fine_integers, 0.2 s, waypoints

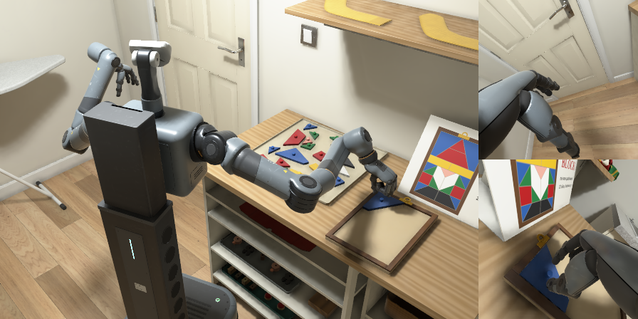R 365 -691 62, 0 -1 -100, -19 -98 1, 15, tips 17 24 124, 25 68 126, 6 44 73, -13 40 65. L 451 426 228, 0 0 -100, -100 0 0, 96, tips 17 13 122, 29 -106 123, 6 -107 125, -18 -107 121. Base. Camera -999 -796 1105, 74 36 -57, 42 -91 -3
36477,-69072,6226,31147,-2974,-52,1514,1681,2420,12370,2536,6759,12556,560,4408,7322,-1315,4036,6505,45056,42585,22813,22213,-22214,-6,9600,1685,1264,12196,2906,-10598,12349,560,-10691,12459,-1799,-10702,12099,0,0,0

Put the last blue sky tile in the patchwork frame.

37758,-66303,7183,31269,-1516,-76,1442,1735,2458,12374,2554,6791,12557,560,4413,7435,-1318,4034,6649,45056,42614,22801,22215,-22218,-9,9600,1685,1264,12196,2906,-10598,12349,560,-10691,12459,-1799,-10702,12099,1,-1,-3
